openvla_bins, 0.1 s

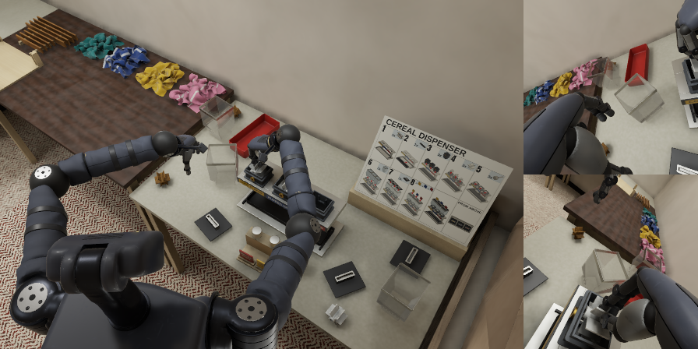R -13 -41 1433, -2 62 79, -77 -51 38, 0, tips 15 39 124, 24 51 126, 6 52 125, -10 43 56, -22 42 50. L -233 -46 1368, 4 62 78, -15 78 -61, 77, tips 15 -1 124, 24 -92 126, 6 -93 126, -10 -40 66, -22 -39 59. Base. Camera 1337, -5 -62 -78

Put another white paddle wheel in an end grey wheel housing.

128 129 130 128 128 128 0 128 128 128 128 128 128 128 128 128 128 128 128 128 128 128 128 128 128 128 128 128 203 128 128 128 128 128 128 128 128 128 128 128 128 128 128 128 128 128 128
